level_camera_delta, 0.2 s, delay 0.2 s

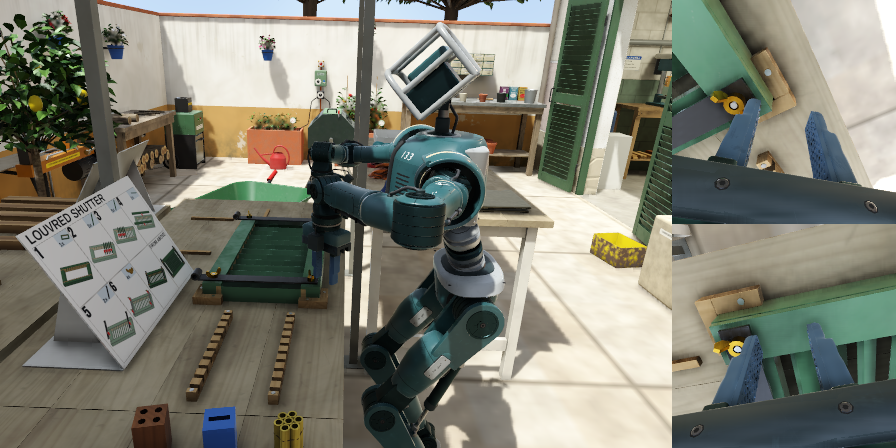R -33 492 1431, 0 100 0, 0 0 -100, 41. L -11 490 1008, 0 100 0, 74 0 -68, 41. Base. Camera 569, 1 34 94, 100 -3 0

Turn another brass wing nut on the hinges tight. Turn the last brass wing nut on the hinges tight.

R495490509500479500499 L490491502499479500499 B500500500
